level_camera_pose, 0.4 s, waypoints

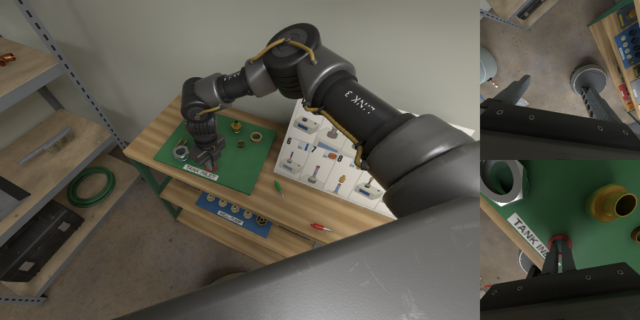R -100 620 412, 0 100 0, 69 0 72, 8. L -601 263 59, 0 100 0, 95 0 30, 110. Base. Camera 642, 0 82 57, 100 0 0
R475655353500600500569500572008 L350566265500600500595500530110 B500500500

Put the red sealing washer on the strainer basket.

R483639351499600500570501572011 B500500501
